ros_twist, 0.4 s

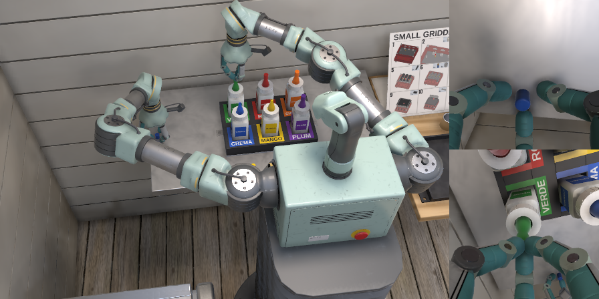R 530 179 216, 1 2 -100, -73 68 0, 0, tips 0 -8 147, 7 4 148, -7 4 148. L 480 449 18, 1 0 -100, -81 -59 0, 28, tips 0 22 147, 19 -11 146, -19 -11 147. Base. Camera -661 318 1497, 58 -5 -81, -11 -99 -2

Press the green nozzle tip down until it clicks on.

right_twist: {linear: {x: -0.001, y: 0.001, z: -0.018}, angular: {x: 0.00, y: 0.00, z: 0.00}}
right_gripper: {position: 0.034}
right_thumb: {thumb_x: 0.000, thumb_y: 0.059, thumb_z: -0.050}
right_index: {index_x: -0.080, index_y: -0.047, index_z: -0.087}
right_middle: {middle_x: 0.079, middle_y: -0.045, middle_z: -0.084}
left_twist: {linear: {x: 0.000, y: 0.000, z: 0.000}, angular: {x: 0.00, y: 0.00, z: 0.00}}
left_gripper: {position: 0.029}
left_thumb: {thumb_x: 0.000, thumb_y: 0.000, thumb_z: 0.000}
left_index: {index_x: 0.000, index_y: 0.000, index_z: 0.000}
left_middle: {middle_x: 0.000, middle_y: 0.000, middle_z: 0.000}
cmd_vel: {linear: {x: 0.000, y: 0.000}, angular: {z: 0.000}}
